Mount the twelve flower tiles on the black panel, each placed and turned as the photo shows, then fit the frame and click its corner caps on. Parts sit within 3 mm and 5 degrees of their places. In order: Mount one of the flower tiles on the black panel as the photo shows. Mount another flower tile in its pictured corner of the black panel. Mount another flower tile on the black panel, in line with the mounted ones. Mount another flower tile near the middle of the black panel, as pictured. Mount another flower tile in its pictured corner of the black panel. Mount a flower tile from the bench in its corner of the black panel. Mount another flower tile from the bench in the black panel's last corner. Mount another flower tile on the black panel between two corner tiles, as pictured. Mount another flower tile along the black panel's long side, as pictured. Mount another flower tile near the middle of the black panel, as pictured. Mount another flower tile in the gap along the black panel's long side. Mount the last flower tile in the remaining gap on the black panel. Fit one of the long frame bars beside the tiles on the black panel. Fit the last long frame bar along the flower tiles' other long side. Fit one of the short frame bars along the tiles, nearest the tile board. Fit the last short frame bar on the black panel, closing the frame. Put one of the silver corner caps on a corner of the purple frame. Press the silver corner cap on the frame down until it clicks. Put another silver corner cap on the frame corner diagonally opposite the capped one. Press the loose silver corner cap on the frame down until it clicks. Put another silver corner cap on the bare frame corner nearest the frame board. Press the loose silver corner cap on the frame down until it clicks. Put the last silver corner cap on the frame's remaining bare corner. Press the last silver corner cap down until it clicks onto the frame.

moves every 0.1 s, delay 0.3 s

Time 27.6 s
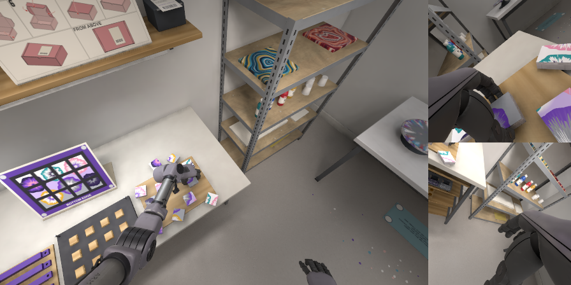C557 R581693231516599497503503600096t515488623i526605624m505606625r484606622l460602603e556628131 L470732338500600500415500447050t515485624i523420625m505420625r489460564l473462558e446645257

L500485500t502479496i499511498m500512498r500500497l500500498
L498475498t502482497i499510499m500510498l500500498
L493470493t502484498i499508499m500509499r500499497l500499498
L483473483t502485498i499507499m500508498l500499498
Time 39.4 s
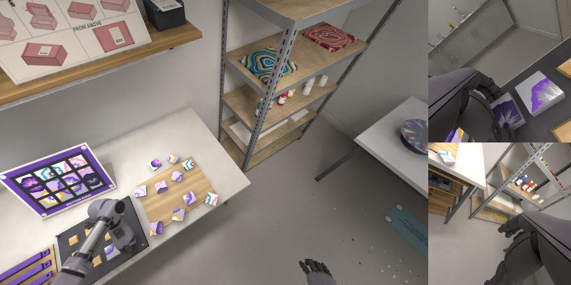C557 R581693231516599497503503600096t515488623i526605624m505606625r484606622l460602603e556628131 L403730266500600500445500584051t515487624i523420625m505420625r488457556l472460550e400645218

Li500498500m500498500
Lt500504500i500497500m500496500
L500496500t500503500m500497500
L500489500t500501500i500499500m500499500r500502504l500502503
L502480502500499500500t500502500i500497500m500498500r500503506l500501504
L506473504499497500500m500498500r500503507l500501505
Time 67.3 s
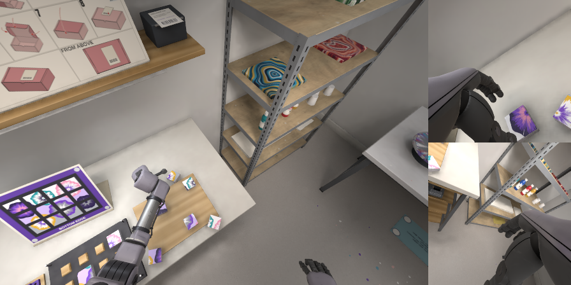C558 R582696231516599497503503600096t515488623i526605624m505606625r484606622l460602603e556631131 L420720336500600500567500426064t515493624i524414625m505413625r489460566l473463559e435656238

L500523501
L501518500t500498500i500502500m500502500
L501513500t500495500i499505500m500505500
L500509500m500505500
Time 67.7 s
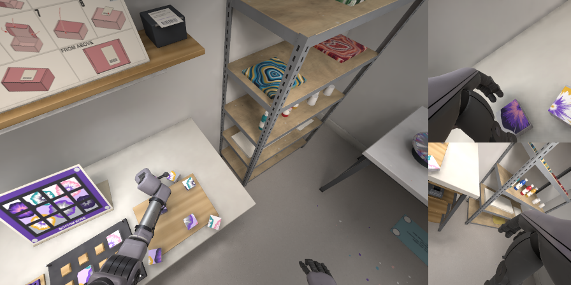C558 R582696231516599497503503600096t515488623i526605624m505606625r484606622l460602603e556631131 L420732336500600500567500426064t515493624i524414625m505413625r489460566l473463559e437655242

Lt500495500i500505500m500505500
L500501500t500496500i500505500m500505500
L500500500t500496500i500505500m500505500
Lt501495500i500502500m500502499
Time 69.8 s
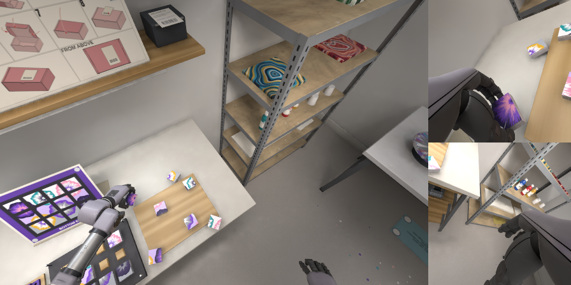C558 R582696231515599497503503600096t515488623i526605624m505606625r484606622l460602603e557631131 L396721305499600500474500403050t514487624i523421625m505421626r488458556l472461551e384637207

L469500464500519500500
L467499463499518500500
L467500460499516500500
L463500457499515500500
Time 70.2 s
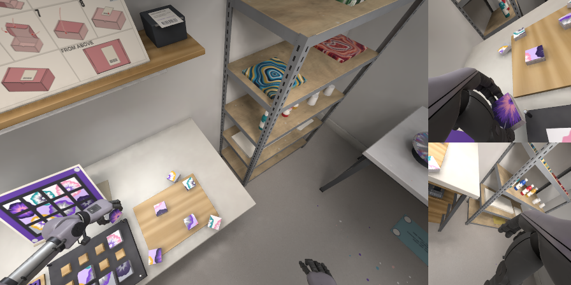C558 R582696231516599497503503600096t515488623i526605624m505606625r484606622l460602603e557631131 L383721288500600500439500421050t515487624i523421625m505422625r488457556l472460551e367616210

L458500450499513500500
L455499448500510499500
L455499447500507500500
L456500448500505500500
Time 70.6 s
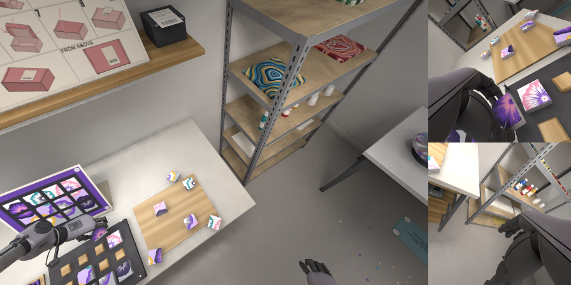C558 R582696231516599497503503600096t515488623i526605624m505606625r484606622l460602603e557631131 L369721270500600500422500437050t515487624i523422625m505422625r488457556l472460551e360605214

L463502454499503500500
L470505463
L481510478
L490515488
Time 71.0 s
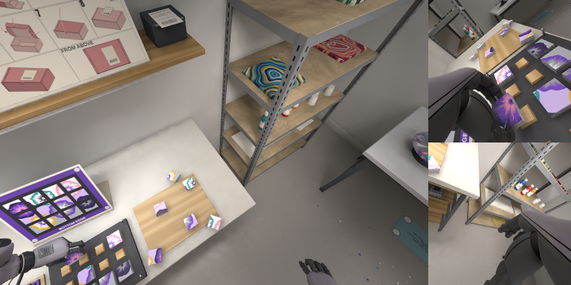C558 R582696231516599497503503600096t515488623i526605624m505606625r484606622l460602603e557631131 L351720249500600501416501445050t515487624i523422625m505422625r488457556l472460551e360604211

L497516496
L499513499500501501500
L500507500
hold
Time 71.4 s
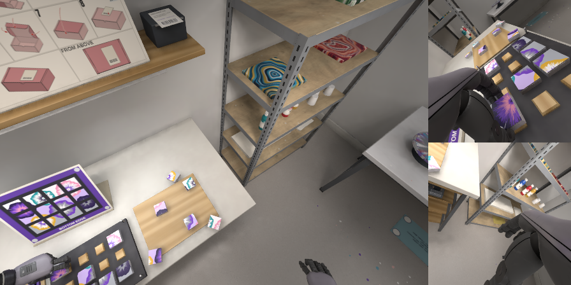C558 R582696231516599497503503600096t515488623i526605624m505606625r484606622l460602603e556632131 L345725240501600500416501445050t515487624i523422625m505422625r488457556l472460551e365613211

hold
L499500500
hold
hold
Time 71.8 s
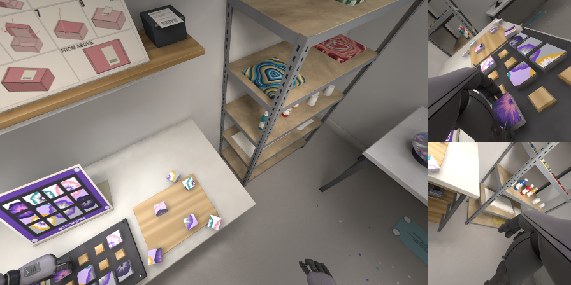C558 R582696231516599497503503600096t515488623i526605624m505606625r484606622l460602603e556632131 L344728240500600500416500446050t515487624i523422625m505422625r488457556l472460551e366615211

hold
L500502500
L500504500500500499500
L500505500
L500505501
L500505500
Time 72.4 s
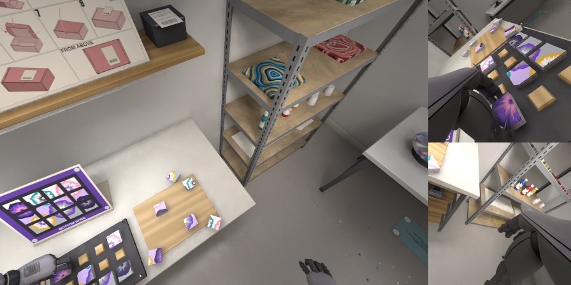C558 R582696231516599497503503600096t515488623i526605624m505606625r484606622l460602603e556631131 L344728240500600500416500446050t515487624i523422625m505422625r488457556l472460551e367617212

L500506500
L500506500
L500506501t501487499i500506500m500506499
L500504500t500495500i500502500m500502500
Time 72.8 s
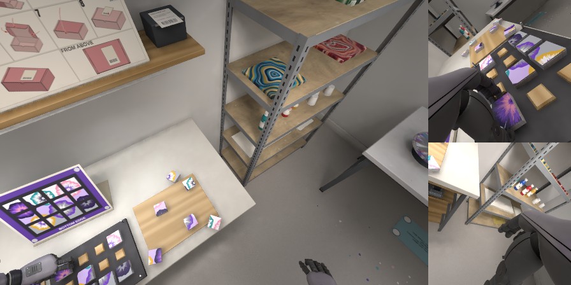C558 R582696231516599497503503600096t515488623i526605624m505606625r484606622l460602603e556632131 L344730240501600500416501446050t515487624i523422625m505422625r488457556l472460551e369621214

L500503500t500501500i500499500m500499500
hold
Li500499500m500499500
Lt500501500i500499500m500499500
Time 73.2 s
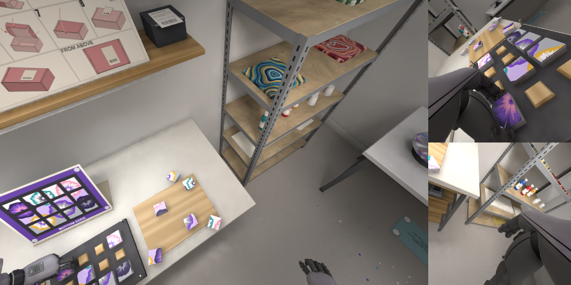C558 R582696231516599497503503600096t515488623i526605624m505606625r484606622l460602603e556632131 L344732240501600500416501446051t515487624i523421626m505421626r488457556l472460551e371623216

Lt500502500i500497500m500497500
Lt500504500i500497500m500496500
L500498500t500502500i500497500r500501502l500501501
L499492500r500501505l500501504
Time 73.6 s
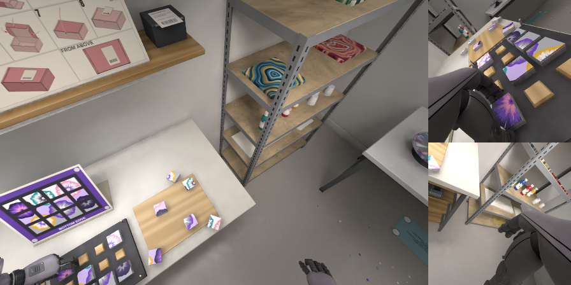C558 R582696231516599497503503600096t515488623i526605624m505606625r484606622l460602603e556631131 L344733240501600500416501446055t515489624i524419626m505419626r488457556l472460551e371624217

L500485501t500501500i500498500m500498500r500503506l501502506
L503477504t500502500i500497500m500497500r500502506l500502506
L509473509500499500500m500498500r500501505l500501504
L520478520500497500500r500500504l500500503
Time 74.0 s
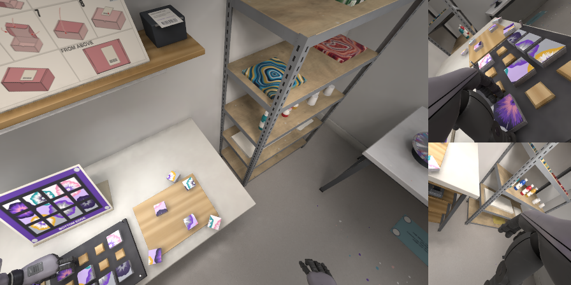C558 R582696231516599497503503600096t515488623i526605624m505606625r484606622l460602603e556631131 L344730240500600500416500446060t514491624i524416626m505416626r488459560l473461554e368619213

L530488531499496499500l500500502
L539495540499495499500
L543498545499494499500r500500501
L545500546499494500500
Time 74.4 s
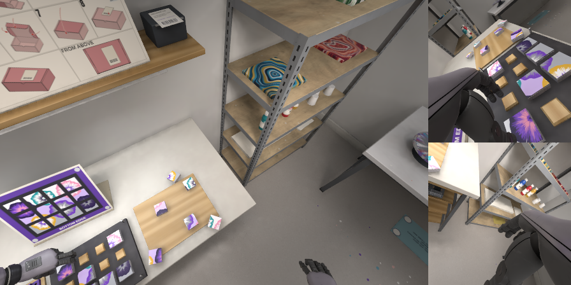C558 R582696231516599497503503600096t515488623i526605624m505606625r484606622l460602603e556631131 L352721248500600499418500443064t514493624i524414626m505414626r489460565l473462559e360604211

L545501547499494500500
L544500546499494499500
L544500546499494499500
L543500546499494500500
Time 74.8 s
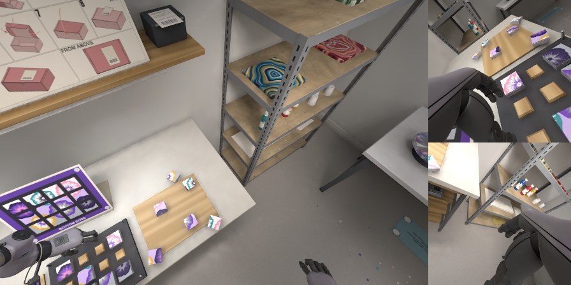C558 R582696231516599497503503600096t515488623i526605624m505606625r484606622l460602603e556632131 L370721267501600497423498437064t514493624i524414626m505414626r489460566l473462559e360604213

L544500547499493500500
L544500547499493500500
L543500546499494500500
L543500546499494500500
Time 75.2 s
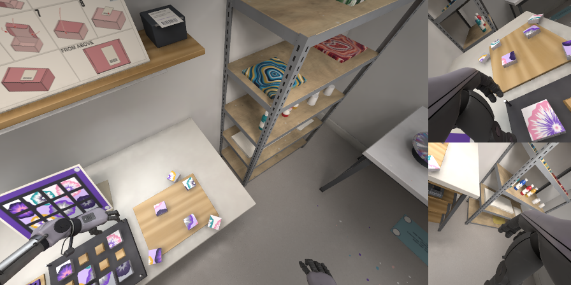C558 R582696231516599497503503600096t515488623i526605624m505606625r484606622l460602603e556632131 L389720286502600495428498430064t514493624i524414626m505414626r489460566l473462559e369620211

L542501546499494500500
L543501546499494500500
L545500547499494500500
L545500547499494500500
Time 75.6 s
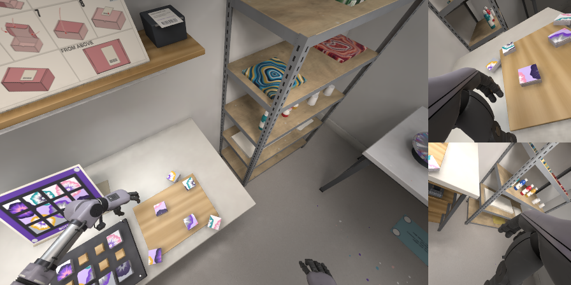C558 R582696231516599497503503600096t515488623i526605624m505606625r484606622l460602603e556632131 L407721306504600493435497424064t514493624i524414626m505414626r489460566l473462559e387640218

L544500547499494500500
L544500546499494500500
L543500545499494500500
L539500541499494500500
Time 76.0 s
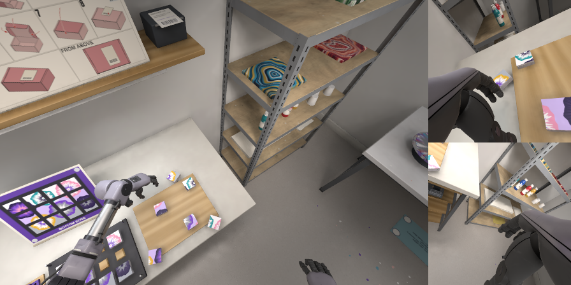C558 R582696231516599497503503600096t515488623i526605624m505606625r484606622l460602603e556632131 L426721325505599491442496419064t514493624i524414626m505414626r489460566l473462559e410651233

L531502533499496500500
L520507520500497500500
L511512511
L503513503
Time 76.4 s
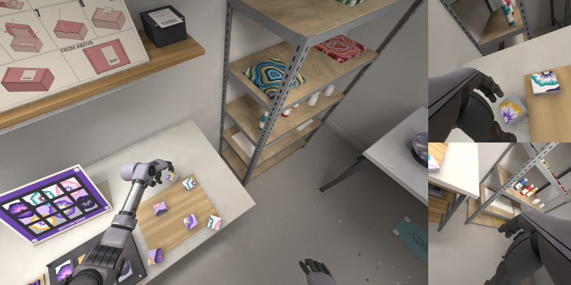C558 R582696231516599497503503600096t515488623i526605624m505606625r484606622l460602603e556632131 L443721342506599489448494414064t514493624i524414626m505414626r489460566l473462559e429651250

L500509501
L499506500
hold
L500500500
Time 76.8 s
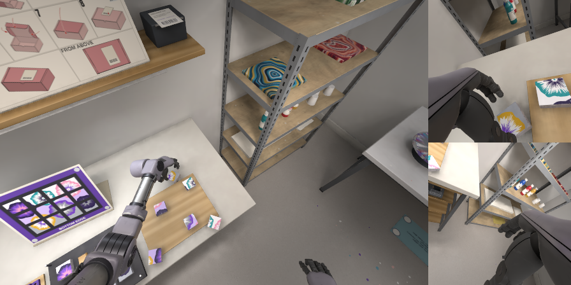C558 R582696231516599497503503600096t515488623i526605624m505606625r484606622l460602603e556631131 L446725345506599490450494414064t514493624i524414626m505414626r489460566l473462559e433650254

hold
L500502500
L500511501499497500500
L500519502499495500500
L500520502
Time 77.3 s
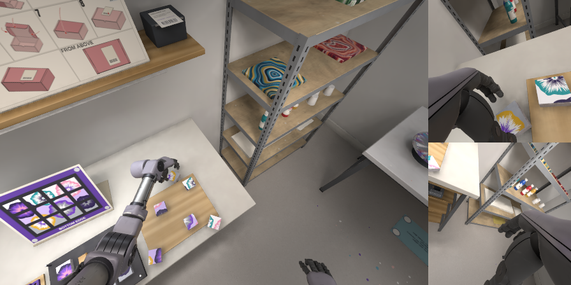C558 R582696231516599497503503600096t515488623i526605624m505606625r484606622l460602603e556631131 L446726345506599490450495414064t514493624i524414626m505414626r489460566l473462559e433650255

L500517500t501498500i500501500m500502500
L501512499t501494500i500505500m500505500
L501508498t500495500i499508500
Lt500495500i500504500m500505500
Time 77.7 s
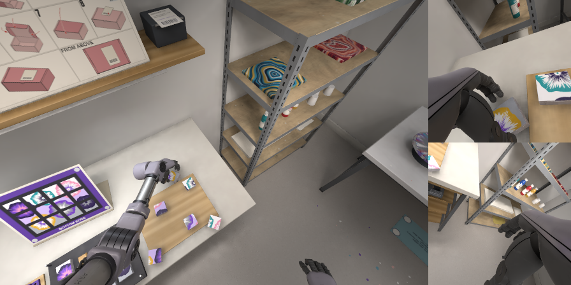C558 R582696231516599497503503600096t515488623i526605624m505606625r484606622l460602603e556631131 L446733346507599489454494412064t514493624i524414626m505414626r489460566l473462559e435647259

L500501500t500496500i500505500m500505500
Lt500496500m500505500
Lt500493500m500503499r500500499
Lt501480497i499509498m500508497r500500497l500500498
